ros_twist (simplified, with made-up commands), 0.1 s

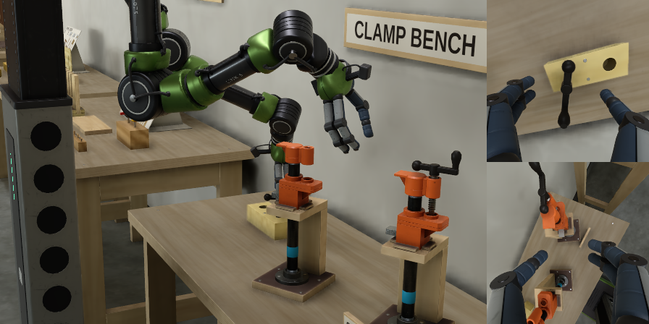R 408 -495 414, 33 -27 -91, -84 -52 -15, 61, tips 0 -40 146, 12 38 147, -12 38 147. L 537 85 126, -1 0 -100, 34 94 0, 100, tips 0 59 146, 12 -58 147, -12 -58 147. Base. Camera -356 -1674 736, 39 88 -26, 91 -41 0

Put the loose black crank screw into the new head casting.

right_twist: {linear: {x: 0.000, y: 0.000, z: 0.000}, angular: {x: 0.00, y: 0.00, z: 0.00}}
right_gripper: {position: 0.061}
right_thumb: {thumb_x: 0.000, thumb_y: 0.000, thumb_z: 0.000}
right_index: {index_x: 0.000, index_y: 0.000, index_z: 0.000}
right_middle: {middle_x: 0.000, middle_y: 0.000, middle_z: 0.000}
left_twist: {linear: {x: -0.005, y: 0.001, z: -0.010}, angular: {x: 0.00, y: 0.00, z: 0.00}}
left_gripper: {position: 0.080}
left_thumb: {thumb_x: 0.000, thumb_y: -0.030, thumb_z: 0.000}
left_index: {index_x: 0.000, index_y: 0.028, index_z: 0.002}
left_middle: {middle_x: 0.000, middle_y: 0.030, middle_z: 0.000}
cmd_vel: {linear: {x: 0.000, y: 0.000}, angular: {z: 0.00}}
